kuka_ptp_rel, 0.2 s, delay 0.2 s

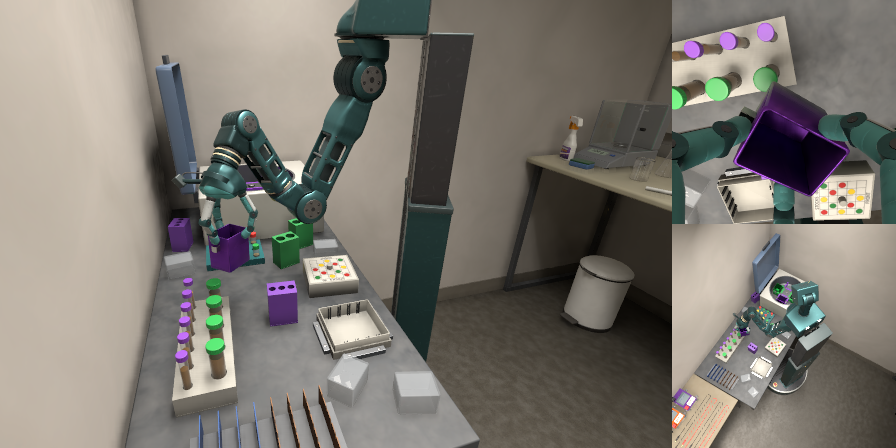R joints -37 20 131 27 -112 162, 349 262 233, 1 5 -100, -28 -96 -5, 62, tips 0 -38 152, 35 20 152, -35 20 152. Torso joints 702. Base. Camera 6 973 610, 11 -90 -42, -99 -14 3

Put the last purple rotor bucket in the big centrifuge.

PTP_REL {A1 8.74, A2 0.36, A3 -0.28, A4 0.51, A5 0.11, A6 -0.01}
GRIP(46.8)
SET_middle({middle_x 0.0, middle_y 0.0, middle_z 0.9})
